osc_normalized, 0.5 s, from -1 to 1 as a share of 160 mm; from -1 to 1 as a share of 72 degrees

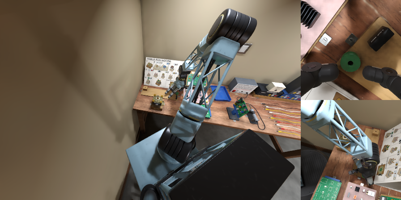R 488 -430 40, 0 0 -100, 6 100 0, 34, tips 0 -30 158, 30 125 157, 0 27 160, -30 125 157. Base. Camera 5 167 835, 53 -29 -80, -49 -87 0

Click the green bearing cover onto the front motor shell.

[-0.001, -0.002, -0.072, 0.000, 0.000, 0.000, 0.56, 0.000, 0.000, 0.000, 0.000, 0.000, 0.000, 0.000, 0.000, 0.000, 0.000, 0.000, 0.000, 0.000, 0.000, 0.000]
